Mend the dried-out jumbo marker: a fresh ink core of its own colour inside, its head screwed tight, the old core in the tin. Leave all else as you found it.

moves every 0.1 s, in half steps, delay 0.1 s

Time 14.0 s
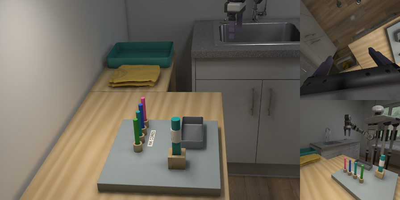C527 R572609601500600501459501409110e656576624

hold
B505503500
B515510500
B527519500
B533523500
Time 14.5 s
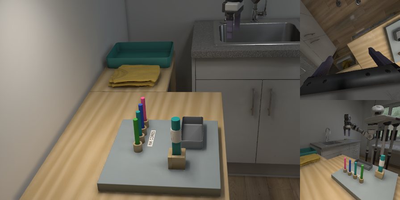C527 R568609600499600501459500409110e653576624

B529520500
B517511500
hold
hold
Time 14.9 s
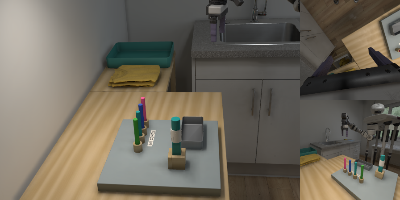C527 R554610598500600501459501409110e639576621

hold
hold
hold
hold
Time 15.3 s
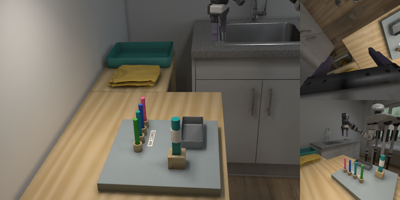C527 R555609598500600501459501409110e640576621

R499500497500502500500
R493502486500514500500
R489504471500530500500
R480504451500550500500e478480490
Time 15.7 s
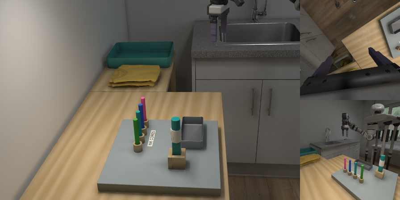C527 R554610596500600501452500412110e639575621

R473506435500568500500e460486491
R467508419500584500500
R462510410500594500500e449460472
R462508406500598500500e436478477
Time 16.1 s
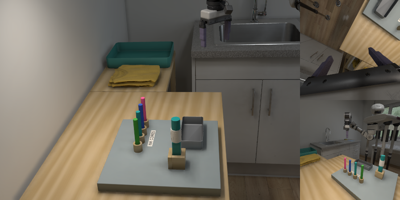C527 R548611581500600501414500450110e631570618

R462510406500598500500e425496481
R461512407500598500500e414516485
R462510406500600500500e409524483
R461510403500602500500e409520474
